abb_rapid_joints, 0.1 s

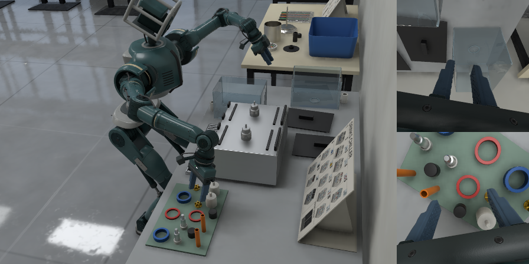R joints 107 52 -124 51 -83 89 120, 510 -560 131, -15 -22 -96, -82 57 0, 71. L joints 122 70 -107 116 -101 82 45, 480 341 245, 49 13 -86, -2 99 14, 26. Torso joints 264. Base. Camera 1092 -1588 1158, -40 74 -55, 90 44 -7
T_ROB_R: MoveAbsJ [107.2,52.2,-123.9,50.8,-82.8,89.0,120.1], vmax, fine, tool0;
T_ROB_R: g_MoveTo 70.7;
T_ROB_L: MoveAbsJ [122.1,69.9,-106.6,116.3,-100.6,82.4,44.9], vmax, fine, tool0;
T_ROB_L: g_MoveTo 25.5;
Set_torso [264.1];
Set_base [0.0,0.0,0.0];

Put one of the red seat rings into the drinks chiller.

T_ROB_R: MoveAbsJ [107.2,52.3,-123.9,50.8,-82.8,89.1,120.1], vmax, fine, tool0;
T_ROB_L: MoveAbsJ [122.2,69.9,-106.5,116.5,-100.6,82.5,45.0], vmax, fine, tool0;
Set_base [15.3,23.6,-2.6];
